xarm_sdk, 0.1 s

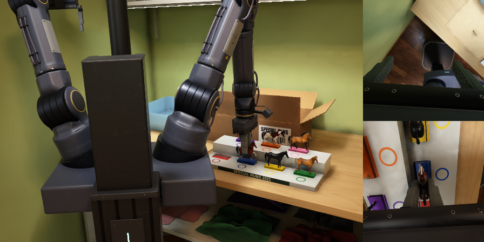R 214 -386 67, -2 -4 -100, -81 59 0, 17. L 457 264 504, 0 0 -100, 0 -100 0, 110. Base. Camera -997 -123 565, 95 -3 -30, -4 -100 -4
right.set_servo_cartesian([213.5, -385.8, 66.7, -179.7, -2.6, -126.4])
right.set_gripper_position(128)
left.set_servo_cartesian([456.9, 264.4, 504.1, 180.0, 0.1, 0.0])
left.set_gripper_position(850)
base.move(0.0, 0.0, 0.0)

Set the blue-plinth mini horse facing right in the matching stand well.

right.set_servo_cartesian([212.0, -387.8, 63.2, -179.6, -0.1, -126.4])
right.set_gripper_position(92)
left.set_servo_cartesian([457.0, 264.3, 504.0, 180.0, 0.0, 0.0])
